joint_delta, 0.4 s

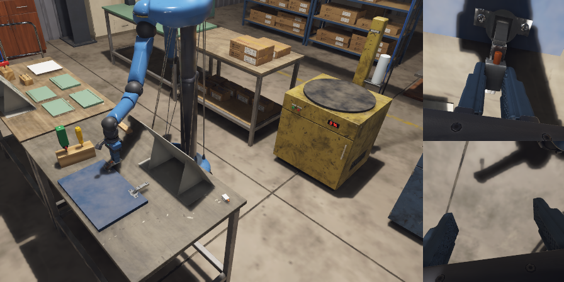R joints 74 4 100 0 -104 -74, 184 -581 39, 0 0 -100, 0 100 0, 94. L joints 90 37 54 0 -91 146, 76 781 56, 0 0 -100, 83 -55 0, 23. Torso joints 767. Base. Camera -663 1992 1166, 14 -80 -59, -98 -21 4

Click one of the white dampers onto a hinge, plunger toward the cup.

R500500499500501500500 L498506488496500501521 B500500500
